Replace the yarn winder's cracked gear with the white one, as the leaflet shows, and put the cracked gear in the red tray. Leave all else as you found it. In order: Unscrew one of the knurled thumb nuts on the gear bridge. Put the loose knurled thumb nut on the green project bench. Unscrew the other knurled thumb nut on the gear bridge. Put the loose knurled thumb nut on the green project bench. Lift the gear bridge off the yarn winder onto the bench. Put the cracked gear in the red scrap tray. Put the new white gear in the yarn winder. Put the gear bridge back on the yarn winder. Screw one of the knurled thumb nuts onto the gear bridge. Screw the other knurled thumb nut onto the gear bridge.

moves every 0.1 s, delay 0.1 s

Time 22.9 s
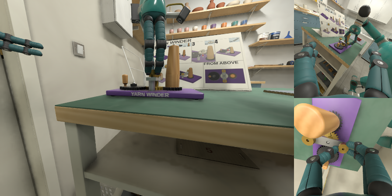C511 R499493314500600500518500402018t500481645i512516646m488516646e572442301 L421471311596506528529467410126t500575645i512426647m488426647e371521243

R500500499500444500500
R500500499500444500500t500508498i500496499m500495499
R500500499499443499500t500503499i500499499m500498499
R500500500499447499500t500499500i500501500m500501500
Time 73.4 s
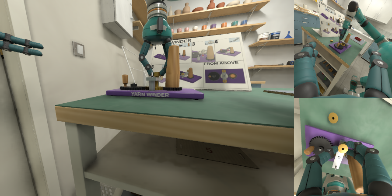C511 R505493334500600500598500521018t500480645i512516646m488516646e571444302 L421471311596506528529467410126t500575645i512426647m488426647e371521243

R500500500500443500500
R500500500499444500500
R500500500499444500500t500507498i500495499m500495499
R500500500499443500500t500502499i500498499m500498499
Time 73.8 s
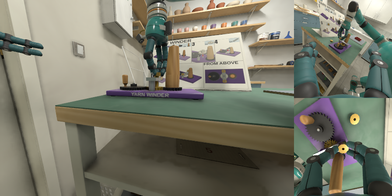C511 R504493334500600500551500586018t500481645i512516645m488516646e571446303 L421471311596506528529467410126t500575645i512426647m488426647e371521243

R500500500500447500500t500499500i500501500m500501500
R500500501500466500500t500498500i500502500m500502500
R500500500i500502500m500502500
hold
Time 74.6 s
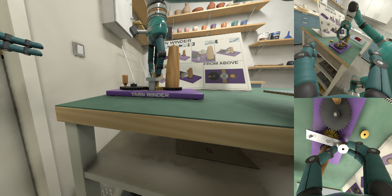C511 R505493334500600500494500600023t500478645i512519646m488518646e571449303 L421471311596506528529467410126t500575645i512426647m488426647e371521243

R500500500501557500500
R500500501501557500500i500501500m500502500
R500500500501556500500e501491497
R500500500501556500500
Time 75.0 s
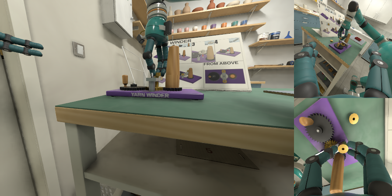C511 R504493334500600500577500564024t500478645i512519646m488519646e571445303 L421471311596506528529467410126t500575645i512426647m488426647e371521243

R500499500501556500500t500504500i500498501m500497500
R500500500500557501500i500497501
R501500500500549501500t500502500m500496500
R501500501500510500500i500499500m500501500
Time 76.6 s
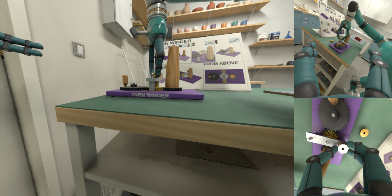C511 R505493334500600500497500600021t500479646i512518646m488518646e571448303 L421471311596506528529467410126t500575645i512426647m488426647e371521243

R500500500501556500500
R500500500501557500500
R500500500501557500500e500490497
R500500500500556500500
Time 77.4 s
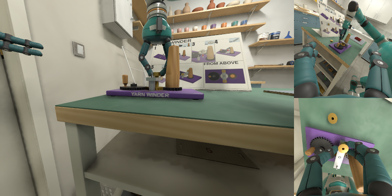C511 R504493334500600500600500496020t500480646i512518647m488518647e571443302 L421471311596506528529467410126t500575645i512426647m488426647e371521243

R500500500500468500500t500508497i500496498m500496498
R500500500499448500500t500512495i500494497m500495497e500503501
R500500500499444500500t500511496
R500499500500443500500t500511496i500493498m500494498
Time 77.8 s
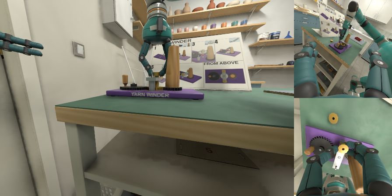C511 R504493334500600500598500520018t500481645i512516646m488516646e571444302 L421471311596506528529467410126t500575645i512426647m488426647e371521243

R501499500500443500500
R501500500499444500500
R500500500499444500500t500508498i500495499m500495499
R500499501499443500500t500503499i500498499m500499499
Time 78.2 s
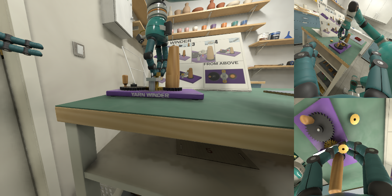C511 R505493334500600500551500586018t500481645i512516646m488516646e571447303 L421471311596506528529467410126t500575645i512426647m488426647e371521243

R500500501500451500500t500499500i500501500m500501500
R500500500500490500500t500498500i500502500m500502500e501498499
R500500500500532500500i500503500m500503500
R500500500500552500500
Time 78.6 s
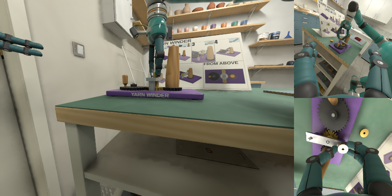C511 R505493334500600500497500600021t500479645i512517646m488517646e571449303 L421471311596506528529467410126t500575645i512426647m488426647e371521243

R500500500501556500500t500500499
R500500500501556500500
R500500500501557500500e501491497
R500500500500557500500
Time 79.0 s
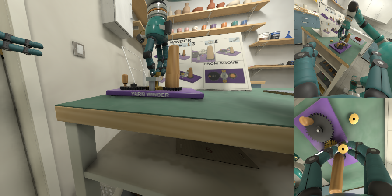C511 R505492334500600500569500572024t500478645i512519646m488519646e571446303 L421471311596506528529467410126t500575645i512426647m488426647e371521243

R500499500500557500500t500502501i500497501m500497501
R500500500501557500500t500503501i500496501
R500500501501549500500i500496500m500496500
R500500500500510500500t500501499i500498499m500499499
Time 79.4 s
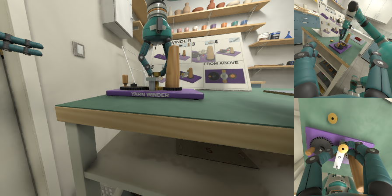C511 R504493334500600500599500487021t500479646i512517647m488518647e571443302 L421471311596506528529467410126t500575645i512426647m488426647e371521243

R501500500500468500500t500505498i500496498m500496498e500502501
R500500500500447500500t500510496i500494497m500494497
R500500500499444500500t500511496i500493497m500494498
R500500500499444500500i500493498
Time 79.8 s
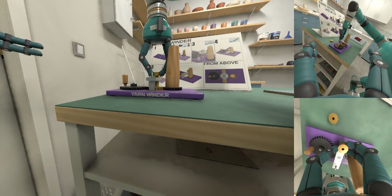C511 R505493334500600500598500521019t500480645i512516646m488516646e571444302 L421471311596506528529467410126t500575645i512426647m488426647e371521243

R500499500499444500500m500494499
R500499500500444500500e500503501
R500500500499444500500t500507498i500495499m500495499
R500500500499443500500t500503499i500498499m500499499
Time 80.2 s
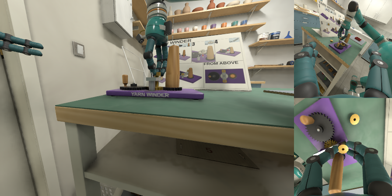C511 R504493334500600500551500586018t500481645i512515646m488516646e571447303 L421471311596506528529467410126t500575645i512426647m488426647e371521243

R500500500499446500500t500499500i500501500m500501500
R500500500500467500500t500498500i500502500m500503500
R500500500500488500500i500502500
hold
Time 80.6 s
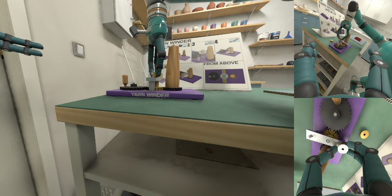C511 R504493334500600500483500598021t500479645i512517646m488517646e571449304 L421471311596506528529467410126t500575645i512426647m488426647e371521243

hold
R500500500500523500500
R500500500500547500500
R500500500501556500500e500492498
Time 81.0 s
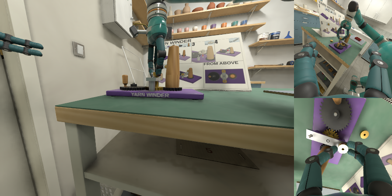C511 R504493334500600500493500600023t500478645i512518646m488519646e570449304 L421471311596506528529467410126t500575645i512426647m488426647e371521243

R500500500501556500500
R500500500501556500500i500502500m500501500
R500500500501557500500i500503500
R500500500500556500500m500501500e501492497
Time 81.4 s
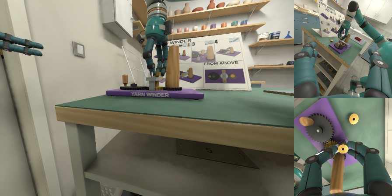C511 R504493334500600500570500572024t500478645i512518646m488519646e571446303 L421471311596506528529467410126t500575645i512426647m488426647e371521243

R500500500501557501500t500504500i500496500m500497500
R501500500501556500500m500496500
R501500500500549500500t500504500m500496500
R500500501500510500500t500502499i500500499m500500499
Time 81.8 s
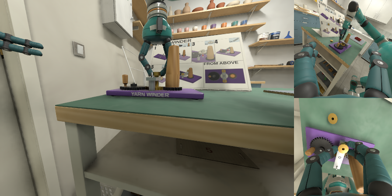C511 R504493334500600500600500496021t500480645i512518647m488518646e571443302 L421471311596506528529467410126t500575645i512426647m488426647e371521243

R500500501500469500500t500506498i500497499m500497499e500503501
R500500500500448500500t500510496i500494498m500494498
R501500500499443500500
R501500500499443500500t500511496i500493498m500493498
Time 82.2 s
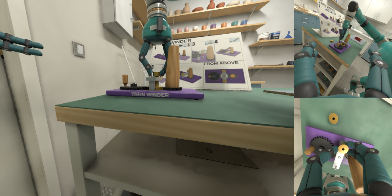C511 R504493334500600500598500520019t500481645i512517646m488517646e571444302 L421471311596506528529467410126t500575645i512426647m488426647e371521243

R501500500500444500500e501504501
R500500500500443500500
R500499500499443500500t500508498i500496499m500495499
R500500500499443500500t500503499i500498499m500498499
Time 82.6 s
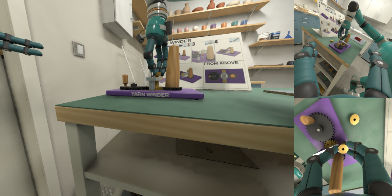C511 R504493334500600500541500591018t500481645i512516646m488516646e571448303 L421471311596506528529467410126t500575645i512426647m488426647e371521243

R500500500500452500500t500499500i500501500m500501500
R500500500500490500500t500498500i500502500m500502500
R500500500500532500500t500498500i500502500m500503500
R500500500500552500500i500502500e500492498
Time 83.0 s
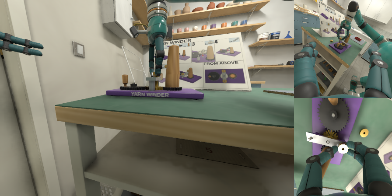C511 R505493334500600500497500600021t500479646i512517646m488517646e571449304 L421471311596506528529467410126t500575645i512426647m488426647e371521243

R500500500501556500500
R500500500501556500500t500501500i500502500m500501500
R500500500500557500500t500500499i500502500m500501500
R500500500500557500500t500500499i500502500m500502500e501492497
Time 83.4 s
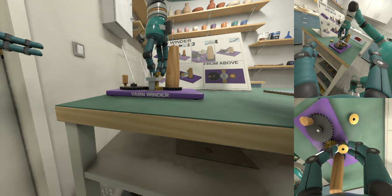C511 R505493334500600500569500572024t500478646i512519646m488519646e571446303 L421471311596506528529467410126t500575645i512426647m488426647e371521243

R500500500501556500500t500504500i500496500m500497500
R500499500501557500500
R500500500501549500500t500501500
R501500501500510500500t500501500i500499500m500501500
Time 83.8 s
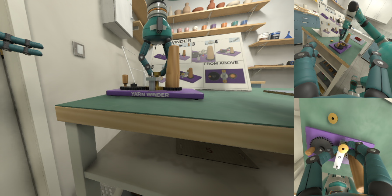C511 R504493334500600500599500487021t500480646i512517646m488518646e571443302 L421471311596506528529467410126t500575645i512426647m488426647e371521243

R501500500499468500500t500505498i500498499m500498499
R500500500499448500500t500510496i500495498m500494498e500503501
R500500500500444500500t500511496i500493498m500493498
R500500500500444500500i500493498
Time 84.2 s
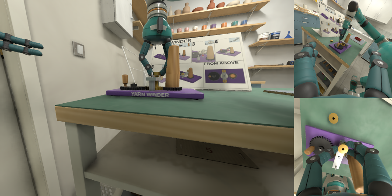C511 R504493334500600500598500521019t500480645i512517646m488517646e571444302 L421471311596506528529467410126t500575645i512426647m488426647e371521243

R501500500499444500500
R501500500499443500500t500510497
R500500500500444500500t500508498i500495499m500496499
R500500500500443500500t500503499i500499499m500499499
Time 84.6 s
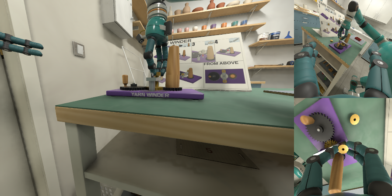C511 R505493334500600500541500591018t500481645i512516646m488516646e571448303 L421471311596506528529467410126t500575645i512426647m488426647e371521243

R500500500499448500500t500499500i500501500m500501500
R500500500499466499500t500498500i500502500m500502500
Ri500502500m500502500
R500500500500498500500
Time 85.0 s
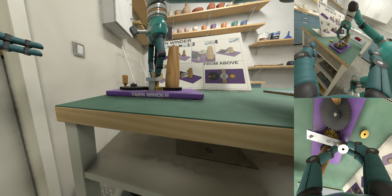C511 R505493334500600500483500599021t500479645i512517646m488517646e570450304 L421471311596506528529467410126t500575645i512426647m488426647e371521243

hold
R500500500500504500500
R500500500501523500500e501493498
R499500500501544500500
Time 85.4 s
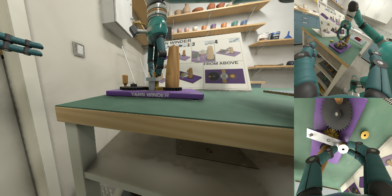C511 R505493334500600500483500599023t500478645i512519646m488519646e570450304 L421471311596506528529467410126t500575645i512426647m488426647e371521243

R499500499501555500500
R499500499501556501500
R499500500501556501500t500501499
R499500501500556500500
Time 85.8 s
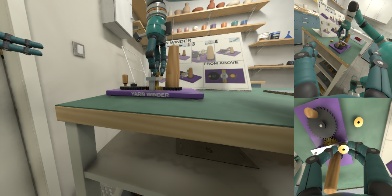C511 R504492334500600500553500585024t500478645i512519646m488519646e571447303 L421471311596506528529467410126t500575645i512426647m488426647e371521243

R499500501500556500500e498492498
R500500501501556500500t500502501i500497501m500498501
R500499501501557500500t500503501i500496501m500502501
R500500501500553500500
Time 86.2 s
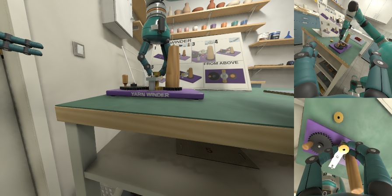C511 R504493335500600500598500517023t500480645i512518646m488520646e570444302 L421471311596506528529467410126t500575645i512426647m488426647e371521243

R500500500500533500500t500501499i500498499m500498499
R500500499500512500500t500505498i500496498m500494499
Rt500508497i500493497m500491498
Rt500509496i500493497
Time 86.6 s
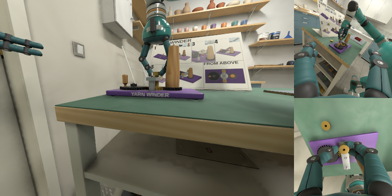C511 R504493335500600500594500467020t500481645i512516647m488520646e570443302 L421471311596506528529467410126t500575645i512426647m488426647e371521243

R499500499500495500500t500510496i500492497m500492497
R499499499500476500500e500500500
R499499498500455500500t500509497m500492498
R499499498499445500500
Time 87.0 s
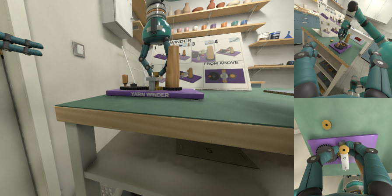C511 R504493335500600500598500480017t500482644i512515646m488519646e570443302 L421471311596506528529467410126t500575645i512426647m488426647e371521243

R500499498499443500500
R500500498499442500500
R501500498499443500500e501504501
R501500498499443500500
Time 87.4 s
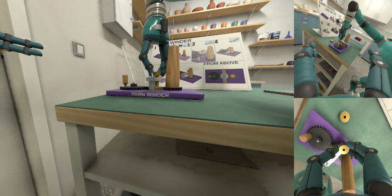C511 R504493334500600500581500559018t500482645i512515646m488519647e570446303 L421471311596506528529467410126t500575645i512426647m488426647e371521243

R502500499499444500500
R502500499499444500500
R502500500500447500500
R502500500500467500500
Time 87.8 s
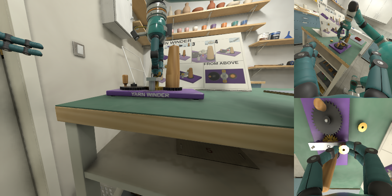C511 R504493334500600500511500599018t500482645i512515646m488519647e570448303 L421471311596506528529467410126t500575645i512426647m488426647e371521243

R502500501500488500500
hold
hold
R501499501i500494498m500492497
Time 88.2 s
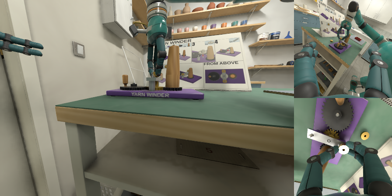C511 R504493334500600500481500598018t500482645i512515646m488518646e571450304 L421471311596506528529467410126t500575645i512426647m488426647e371521243

R501498501
R501496501
hold
R501500500500500500500
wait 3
